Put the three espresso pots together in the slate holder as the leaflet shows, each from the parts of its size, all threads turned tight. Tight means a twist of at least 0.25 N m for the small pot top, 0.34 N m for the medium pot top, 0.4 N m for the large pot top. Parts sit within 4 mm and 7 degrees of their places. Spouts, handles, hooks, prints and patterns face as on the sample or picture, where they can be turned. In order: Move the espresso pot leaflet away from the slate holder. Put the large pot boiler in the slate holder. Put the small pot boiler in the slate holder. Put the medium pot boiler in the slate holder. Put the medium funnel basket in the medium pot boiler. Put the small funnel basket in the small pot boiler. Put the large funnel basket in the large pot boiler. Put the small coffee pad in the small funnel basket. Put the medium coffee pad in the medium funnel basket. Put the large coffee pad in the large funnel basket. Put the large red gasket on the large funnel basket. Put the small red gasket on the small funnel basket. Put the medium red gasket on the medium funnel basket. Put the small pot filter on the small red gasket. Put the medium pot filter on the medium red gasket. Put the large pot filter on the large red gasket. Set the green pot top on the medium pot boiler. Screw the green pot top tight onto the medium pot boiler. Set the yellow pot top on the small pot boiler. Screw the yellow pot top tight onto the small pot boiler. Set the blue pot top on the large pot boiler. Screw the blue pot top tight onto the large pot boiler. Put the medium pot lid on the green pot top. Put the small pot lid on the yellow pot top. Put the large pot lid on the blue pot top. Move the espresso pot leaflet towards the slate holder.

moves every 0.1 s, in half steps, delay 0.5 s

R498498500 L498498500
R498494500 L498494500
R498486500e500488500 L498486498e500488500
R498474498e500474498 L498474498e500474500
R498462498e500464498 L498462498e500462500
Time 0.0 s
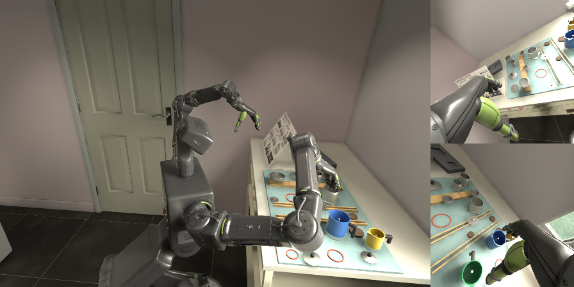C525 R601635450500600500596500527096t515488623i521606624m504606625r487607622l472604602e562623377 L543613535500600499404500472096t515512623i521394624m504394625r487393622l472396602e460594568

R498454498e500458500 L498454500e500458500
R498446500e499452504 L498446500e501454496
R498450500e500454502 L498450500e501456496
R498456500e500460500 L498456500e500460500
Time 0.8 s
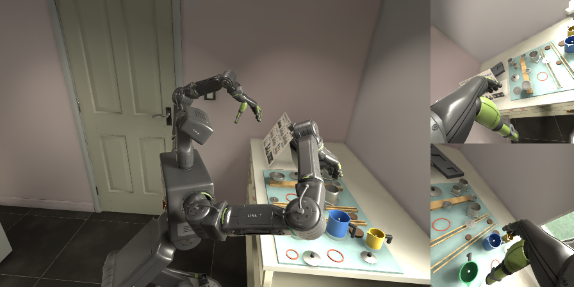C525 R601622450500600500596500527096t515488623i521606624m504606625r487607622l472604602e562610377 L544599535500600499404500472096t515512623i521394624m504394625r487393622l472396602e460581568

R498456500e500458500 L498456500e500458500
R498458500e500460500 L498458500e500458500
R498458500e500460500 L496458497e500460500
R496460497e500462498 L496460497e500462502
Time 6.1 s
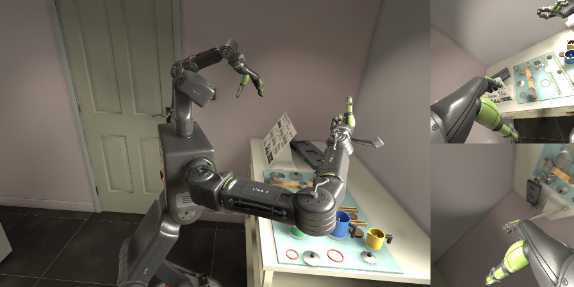C525 R635566464541426553538567563096t515488623i524605624m506606625r490540567l479539560e560596364 L544570535500600499404499472096t515512623i521394624m504394625r487393622l472396602e460551568

R549552364600560548500e508500513
R531546379598558535500e510498516
R516540395595558527500e513500520
R504536410592558520500e509496518
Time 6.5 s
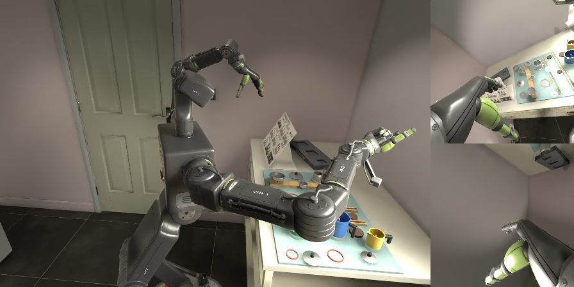C525 R663581428588457480538538584096t515488623i524605624m506606625r490540567l479539560e560599364 L544570535500600499404500472096t515512623i521394624m504394625r487393622l472396602e460551568

R496538422587558513500e509496518
R490536434582556509500e511500518
R484538445576556508500e508500515
R481536455570556507500e511498520
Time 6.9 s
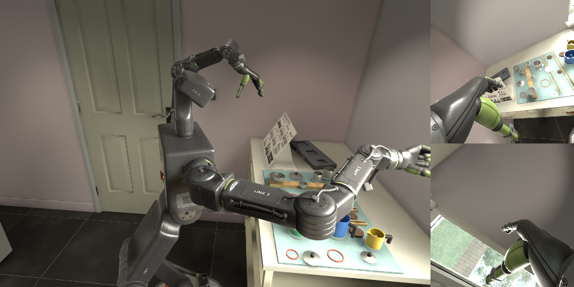C525 R670595398571518432570492571096t515488623i524605624m506606625r490540567l479539560e562599366 L544570535500600499404500472096t515512623i521394624m504394625r487393622l472396602e460551568

R477532464564556504500e509498518
R474532470558554503500e510498516
R475528478552552502500e508498515
R474526484544548503500e508500515
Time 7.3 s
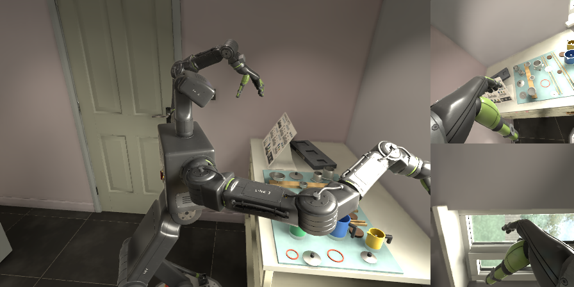C525 R667607383537567436593468521096t515488623i524605624m506606625r490540567l479539560e564599369 L544570535500600499404499472096t515512623i521394624m504394625r487393622l472396602e460551568

R476522488540544504500e506500515
R475520490534540503500e506496511
R477516492530536503500
R481512495524532504500
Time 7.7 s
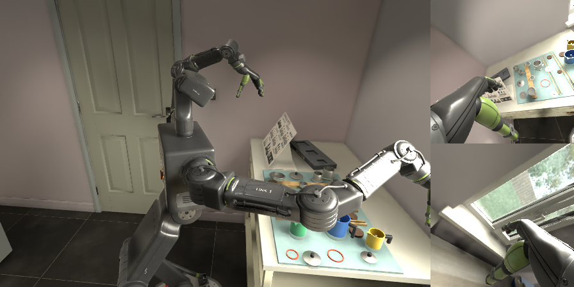C525 R662615377514592463591473468096t515488623i524605624m506606625r490540567l479539560e565598372 L544570535500600499404499472096t515512623i521394624m504394625r487393622l472396602e460551568

R482512497519528505500
R486508500516522502500
R488506500512516502500
R490502498506510501500
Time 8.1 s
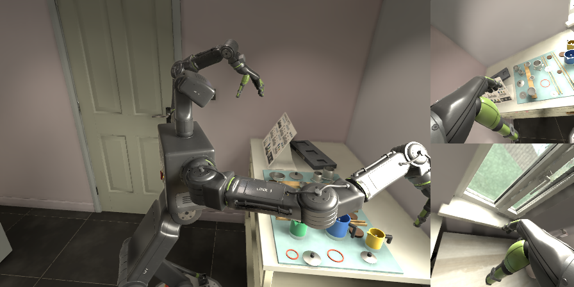C525 R656621375504599486576488436096t515488623i524605624m506606625r490540567l479539560e566598374 L544570535500600499404499472096t515512623i521394624m504394625r487393622l472396602e460551568

R494500499502506500500
hold
hold
hold
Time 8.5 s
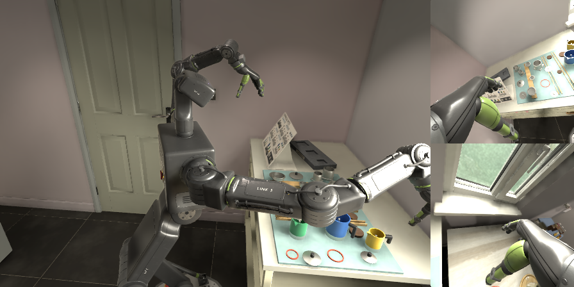C525 R653623376500600499563499423096t515488623i524605624m506606625r490540567l479539560e566599375 L544570535500600499404499472096t515512623i521394624m504394625r487393622l472396602e460551568

hold
R496496501
R494494501
hold
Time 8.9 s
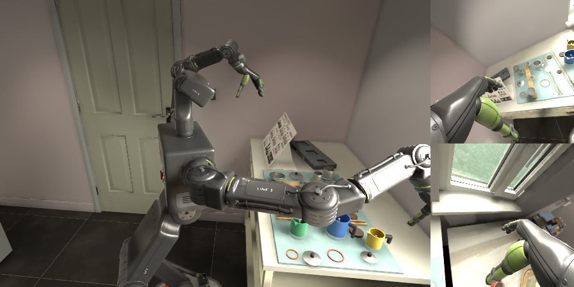C525 R653624375500600500561500421096t515488623i524605624m506606625r490540567l479539560e567599376 L544570535500600499404499472096t515512623i521394624m504394625r487393622l472396602e460551568

hold
Rt500501500i500499500m500499500 L496500501
R498496502502500500500t500512501i500485501m500488500 L490514498499498504500
Ri500485501 L484532498498496510500
Rt500514501i500487500m500488500 L477550494495496517500
Rt500511500i500489500m500488500 L469564493494494523500
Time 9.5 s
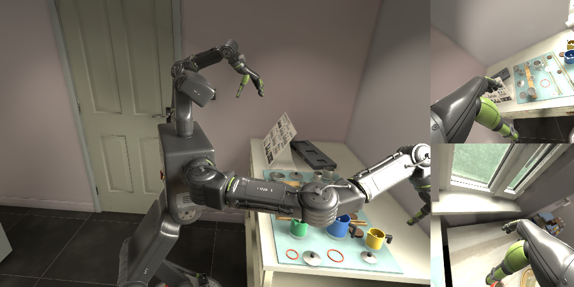C525 R653623375500600500561500421096t515488623i524605624m506606625r490540567l479539560e566599375 L544570535500600499404499472096t515512623i521394624m504394625r487393622l472396602e460551568

Rt500511500i500488500m500488500 L463578492494492525500
Rt500512500i500494500m500488500 L457588491495490530500
Rt500505500i500495500m500495500 L455590491495490532500e512514514
R496498499t500503500i500497500m500495500 L455590493495490532500e516516515
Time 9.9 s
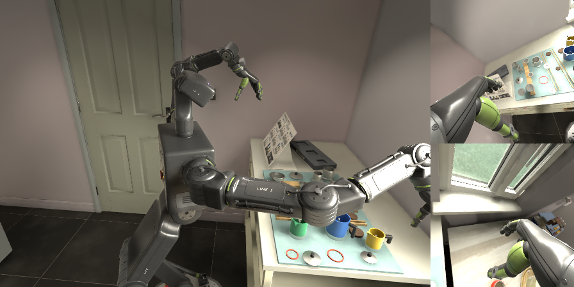C525 R653623376500600501561500421076t515501624i524590625m506594625r490540567l479539560e566598376 L540577534492600497405492470096t515512623i521394624m504394625r487393622l472396602e460552569

Rt500503500 L454592497497490532500e518514513
Ri500498500r500500499 L454592499499490532500e521512511
Rt501514498i499493499m500493498r500500497l500500498 L455592503499490532500
Rt500504500i500498500m500497500r500500499l500500499 L456592507499490532500
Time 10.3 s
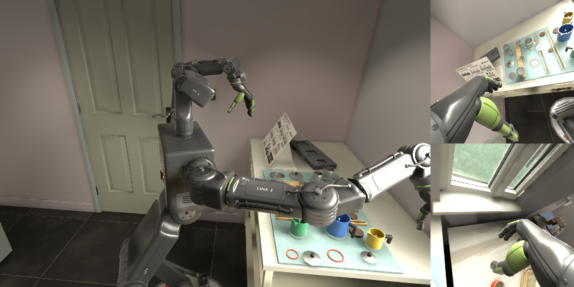C525 R653623376500600500561500421051t515514625i524580625m506580625r490540567l479539560e566598376 L531596532471595492411470464096t515512623i521394624m504394625r487393622l472396602e460555572

Rt500498500i500502500m500501500r500500501l500500501 L456592511501490531500
Rl500500501 L457592518505490531500
L458590524506490529500e539524512
L461590530506490527500e538530516
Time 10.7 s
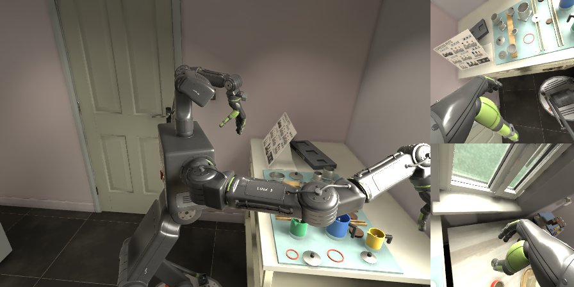C525 R653623376500600500561500421042t515519624i523575625m506576625r490540565l479539559e566598375 L520616531449585488425449458096t515512623i521394624m504394625r487393622l472396602e464558575

L462588539508490526500e536532516
L461584545511492522500
L458578550509492520500
L453574553507492517500
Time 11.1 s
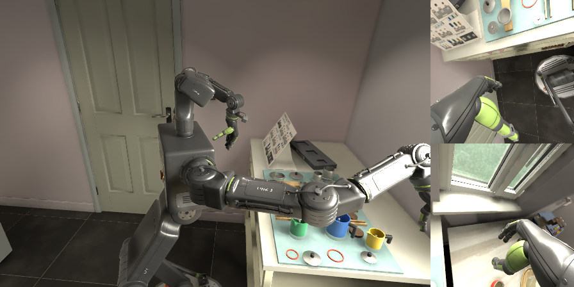C525 R653623375500600500561500421044t515517624i523577625m506577625r490540566l478539560e566598375 L511637535431571485442434452096t515512623i521394624m504394625r487393622l472396602e472562577

L447568556504492513500
L439558555502492510500
L432540546497490508500
L428526535491490505500
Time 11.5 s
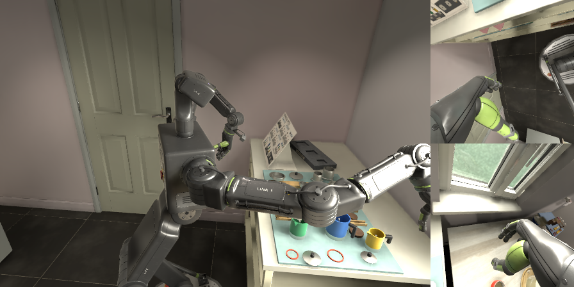C525 R653623376500600500561500421045t515517624i523577625m506577625r490540566l478539560e566599375 L501656544420558484459428444096t515512623i521394624m504394625r487393622l472396602e478570581

L430514522490490502500
L436500506488492502500e424502494
L441490499486492502500
L442486497484490501500
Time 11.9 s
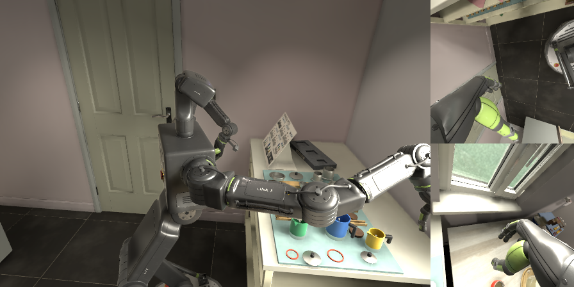C525 R653623376500600500561500421045t515517624i523577625m506577625r490540566l478539560e566599375 L488668556416550478471425441096t515512623i521394624m504394625r487393622l472396602e468580587

L429476489479486503500
L416464481473482502500
L419458475473482502500
L431460475475484502500
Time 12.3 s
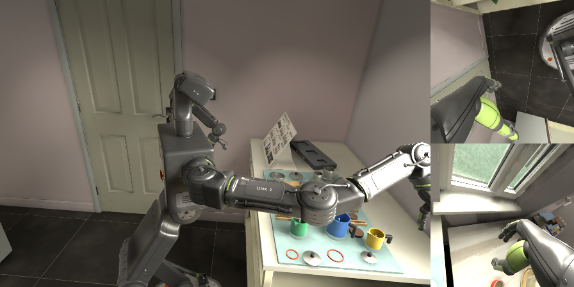C525 R652623376500600500561500421045t515517624i523577625m506577625r490540566l478539560e566598375 L474669559418546467476419446096t515512623i521394624m504394625r487393622l472396602e450581586

R498502500 L448466482479488503500
R502506500 L466472487486492502500
R502506500 L483482493
L492494497498498502500
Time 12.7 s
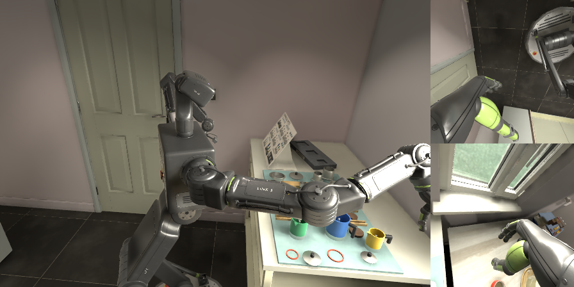C525 R653623376500600500561500421045t515517624i523577625m506577625r490540566l478539560e566598375 L458662555422537450483410459096t515512623i521394624m504394625r487393622l472396602e441564575

hold
hold
hold
L498498500
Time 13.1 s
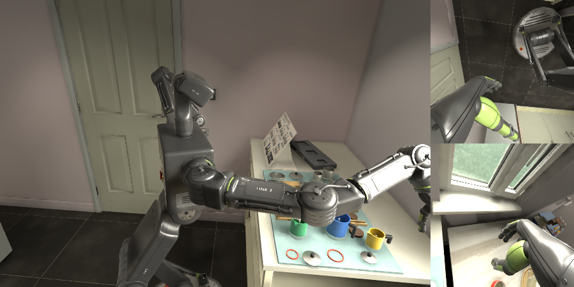C525 R653624376500600500561500421045t515517624i523577625m506577625r490540566l478539560e567599376 L450656552425531441487406468096t515512623i521394624m504394625r487393622l472396602e435558567

hold
R498498498 L496496499
hold
L498498500
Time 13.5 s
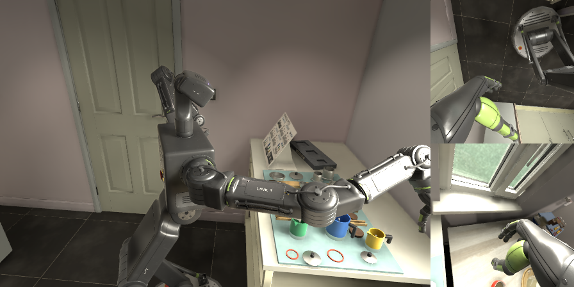C525 R653624376500600500561500421045t515517624i523577625m506577625r490540566l478539560e567599376 L449656551425530440488406469096t515512623i521394624m504394625r487393622l472396602e435558568

hold
hold
B500501501
B502506504
B504513510
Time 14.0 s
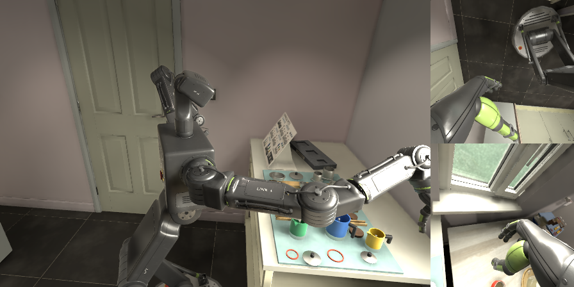C525 R653624375500600500561500421045t515517624i523577625m506577625r490540566l478539560e567599376 L449656551425530440488406468096t515512623i521394624m504394625r487393622l472396602e435558567

B505520515
B507527520
B509533525
B510539530
B511545533
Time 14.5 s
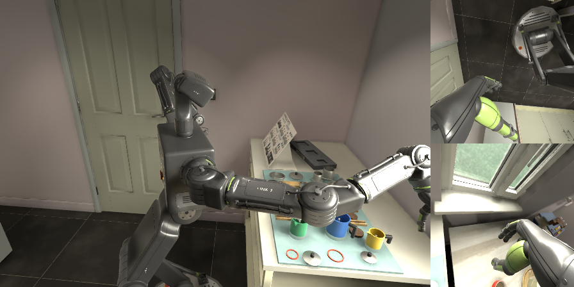C525 R654625379500600501562501422045t515517624i523577625m506577625r490540566l478539560e568599380 L448655553426530440488406468096t515512623i521394624m504394625r487393622l472396602e434558570

B513550537
B513553540
B514557543
L496500501 B514560545
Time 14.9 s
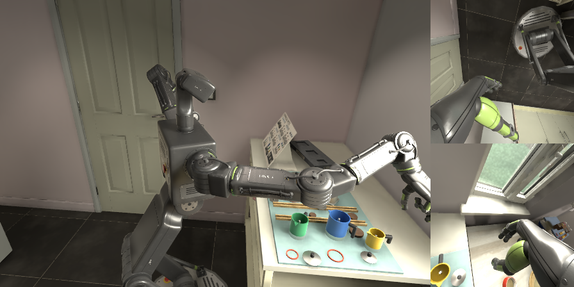C525 R659625409500600501568500427045t515517624i523577625m506577625r490540566l478539560e573599402 L440656566431530434491406467096t515512623i521394624m504394625r487393622l472396602e425558581

B515562547
B515564548
B515565549
B515564548
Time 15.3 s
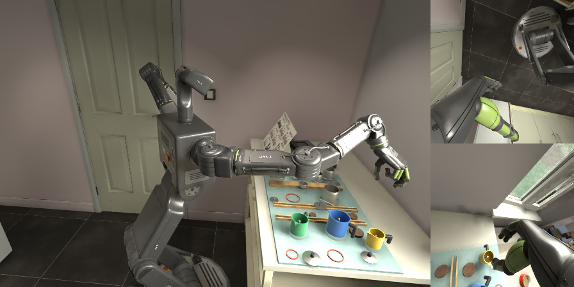C525 R662625457500600501576501435045t515517624i523577625m506577625r490540566l478539560e577599439 L426656586439530426495406467096t515512623i521394624m504394625r487393622l472396602e409558599

B515563547
B515561546
B515559545
B514555542
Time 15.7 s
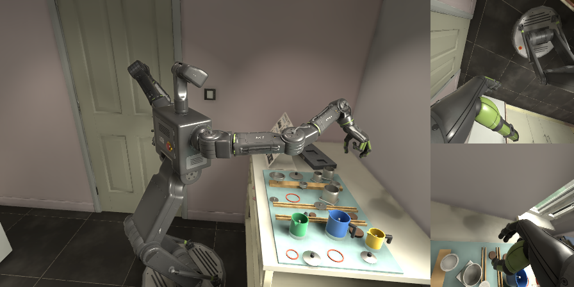C525 R657625514500600500585501447045t515517624i523577625m506577625r490540566l478539560e576599484 L405656607451530418500406466096t515512623i521394624m504394625r487393622l472396602e386558617

B513551538
B511546535
B510541531
B509536527
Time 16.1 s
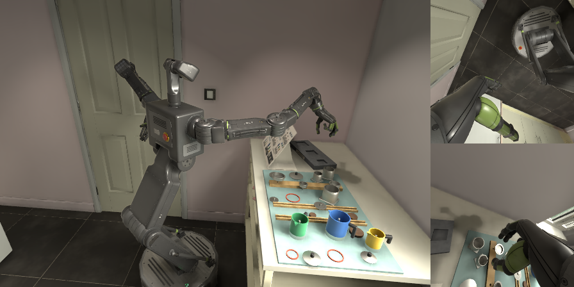C525 R645624568500600500592500460045t515517624i523577625m506577625r490540566l478539560e570599527 L382656625463530412504406467096t515512623i521394624m504394625r487393622l472396602e362558631

B508530522
B506523518
B505516512
B503509507
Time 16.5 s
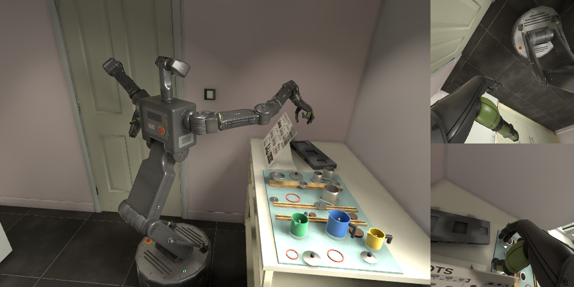C525 R630624609500600500596500470045t515517624i523577625m506577625r490540566l478539560e560599558 L363656636473530408508406467096t515512623i521394624m504394625r487393622l472396602e342558640

hold
hold
hold
hold
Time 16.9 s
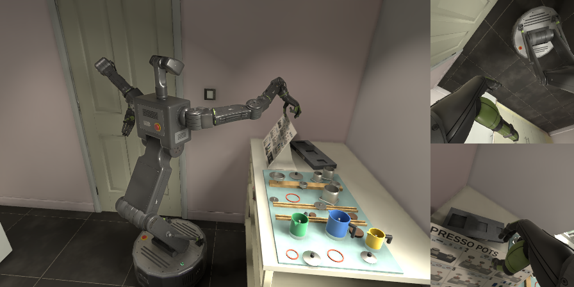C525 R621624629500600500597500476045t515517624i523577625m506577625r490540566l478539560e554599575 L352656641478530407510406468096t515512623i521394624m504394625r487393622l472396602e332558644

hold
hold
hold
hold
